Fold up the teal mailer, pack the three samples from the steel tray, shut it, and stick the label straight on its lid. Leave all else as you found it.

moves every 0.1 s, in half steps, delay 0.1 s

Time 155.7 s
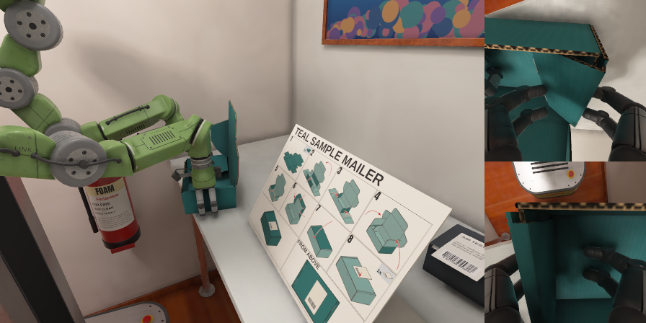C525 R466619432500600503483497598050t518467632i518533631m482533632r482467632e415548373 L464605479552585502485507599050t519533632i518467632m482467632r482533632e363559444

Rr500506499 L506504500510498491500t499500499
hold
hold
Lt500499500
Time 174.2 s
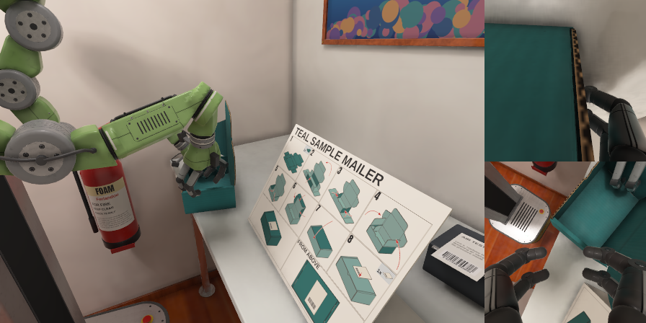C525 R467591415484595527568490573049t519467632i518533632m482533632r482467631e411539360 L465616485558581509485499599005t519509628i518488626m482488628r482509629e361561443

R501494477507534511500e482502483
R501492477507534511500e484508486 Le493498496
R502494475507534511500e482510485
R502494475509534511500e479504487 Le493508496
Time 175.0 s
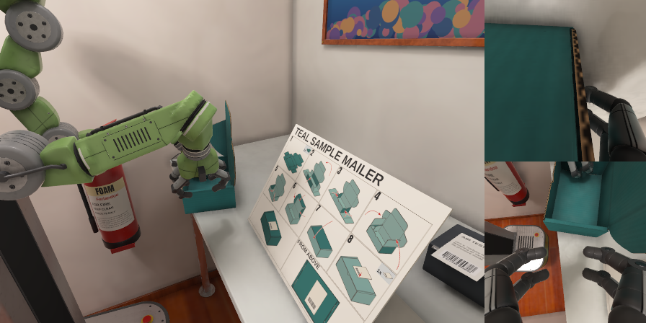C525 R468587406489588546596498527049t519467632i518533632m482533632r482467631e402541354 L465616485558581509485499599005t519510628i518488626m482488628r482509629e362561443

R501498490503512505500e491502497
R501500496501506503500
hold
hold
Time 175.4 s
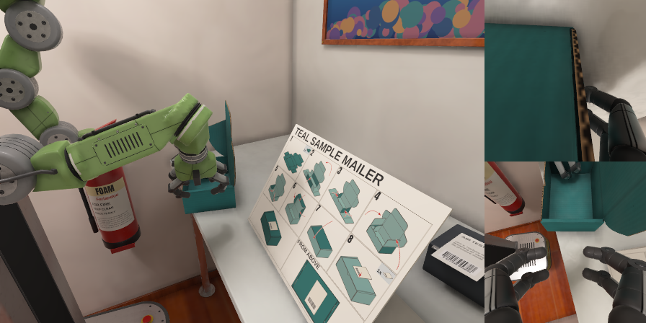C525 R468586403491587549599501516049t519467632i518533632m482533632r482467631e400542353 L465616485558581509485499599005t519510628i518488626m482488628r482509629e362561443

hold
hold
R502502501
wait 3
Rt500498502i500502502m500501502r500498502
Rt500490509i500511509m500510509r500489509
Rt500479514i500525515m500525515r500474515 Lm500514491
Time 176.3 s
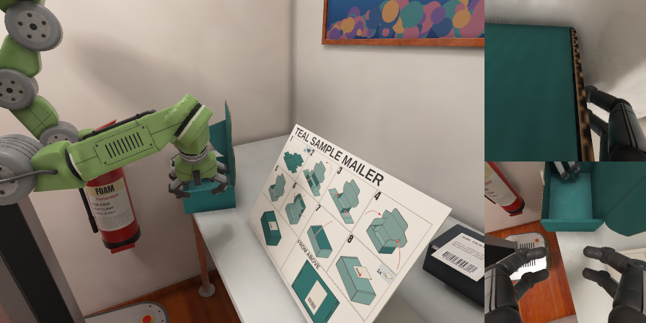C525 R468587403491587549599501517052t519466633i518534633m482534633r482466632e400542353 L465616485558581509485499599005t519510628i518488626m482488628r482509629e362561443

Rt500468512i500531513m500531513r500469513
Rt500472507i500526507m500526507r500474507
Rt499481501i500518501m500518501r500482501 Li500507496
Rt499490499
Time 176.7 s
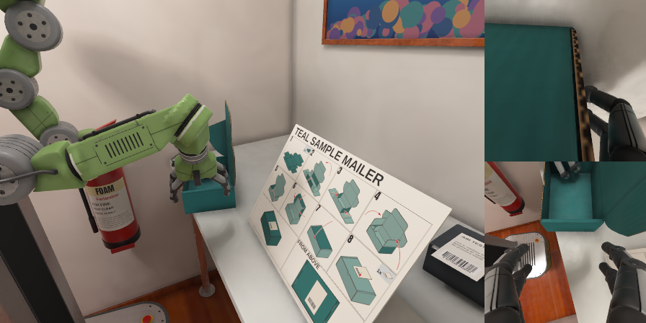C525 R468587403491587549599501517119t519432648i518568647m482568647r482432647e400542353 L465616485558581509485499599005t519509628i518488626m482488628r482509629e362561443

hold
Rt500498500
R506502500502500501500t500511500i500494500m500494500r500506500
R513502500504502501500t500514500i500488500m500489500r500512500
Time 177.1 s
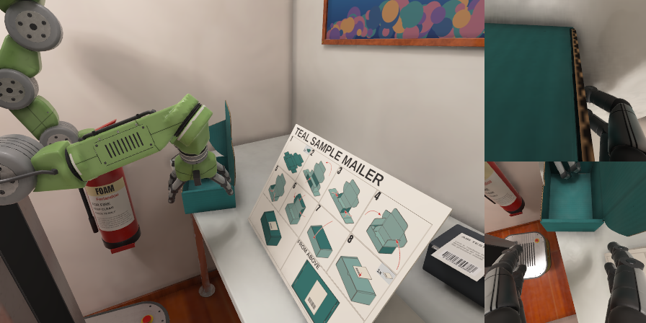C525 R468587403491587549599501517126t518426647i518574647m482574647r482426647e400542353 L465616485558581509485499599005t519510628i518488626m482488628r482509629e362561443

R522504499506502502500i500489500m500489500r500512500
R526506498508502501500t500507499i500490499m500490499r500511499
R528506499508502501500t500505500i500489500m500490500r500511500
R528506499508502501500t500505500i500489500m500489500r500512500
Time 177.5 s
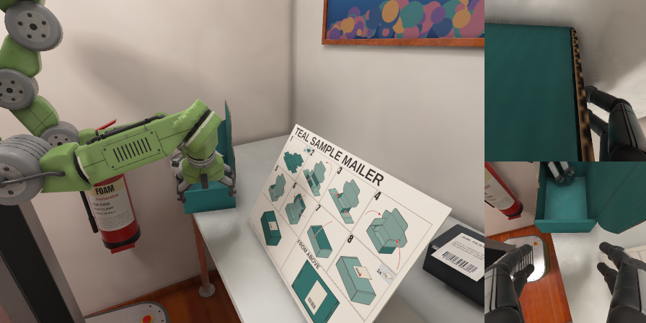C525 R473588403491584553599501515103t518441646i518560647m482560647r482441647e404543353 L465616485558581509485499599005t519510628i518488626m482488628r482509629e362561443

R530504499508502501500t500505500i500488500m500489500r500512500
R528504499508502501500t500506500i500496500m500491500r500505500
R528506497508502501500t500507500i500496500m500496500r500504500
R528506497509500499500t500503500i500499500
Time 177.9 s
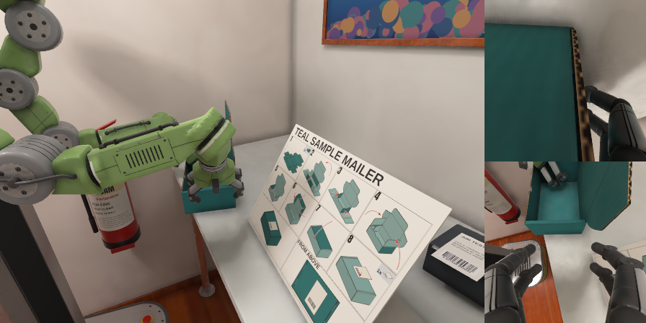C525 R479589403491580559599501514085t518448646i518549647m482548647r482452647e409544354 L465616485558581509485499599005t519510628i518488626m482488628r482509629e362560443

R526504498509502499500t500505501i500484499m500487499r500516499
R523504499506502500500t500499500i500498500m500498500r500501500
R517502499504502501500t500501500i500499500m500499500r500501500
Rt500502499i500506500m500505500r500493500
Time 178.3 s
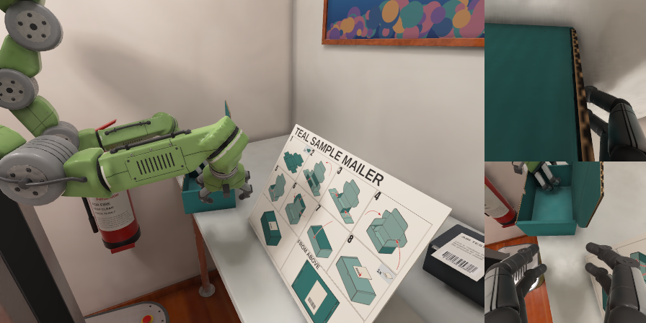C525 R484589403491577563599501514074t518451647i518541647m482542647r482459646e413544354 L465616485558581509485499599005t519509628i518488626m482488628r482509629e362560443

R503506503t500503500
R505516510
R504526525r500499500
R501530547
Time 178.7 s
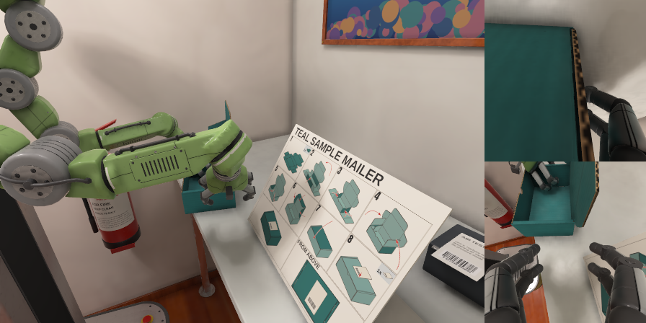C525 R485592405491577563599501513076t518454647i518546647m482546647r482454646e415545354 L465616485558581509485499599005t519510628i518488626m482488628r482509629e362561443

R487526557
R472512552501500498500
R458502536
R451496515
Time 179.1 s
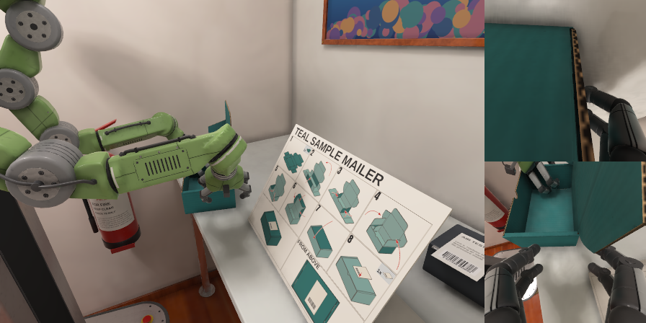C525 R481596416491577563599500513076t518454647i518546647m482546647r482454646e414547356 L465616485558581509485499599005t519509628i518488626m482488628r482509629e361560443

R451492502
R454486506 Lm500515491
R458476518i500495500
R463462534i500492501 Li500508496
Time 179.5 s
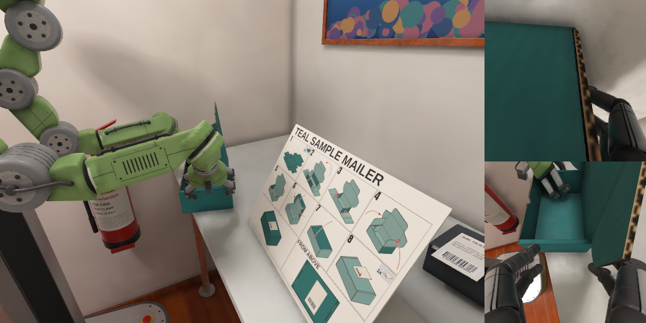C525 R472593417492577563599500512084t518454647i518554646m482546647r482454646e404547354 L465616484558581508487500599006t519509628i518488626m482487628r482508629e362561443

R473458548502502501500i500488501
R486466561502508501500i500485501 Lr500485489
R506478570499516502500i500485501 Lm500515492
R524490573499526502500i500485500 L498514499i500506499
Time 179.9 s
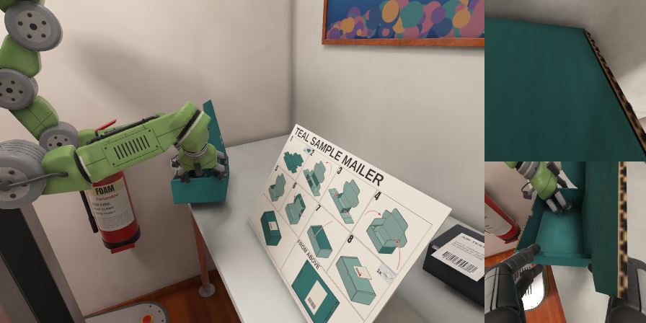C525 R468585427496577564600500507081t518454647i518551646m482546647r482454646e401545354 L466616484559580508486500599006t519510628i518488625m482487627r482509629e361561442

R535498571502530501500i500487500 Lm500514493r500483488
R543504572504532499500 Li500506498r500482489
R544506551501526498500i500502501
R531508532498518499500i500507500 Li500508496
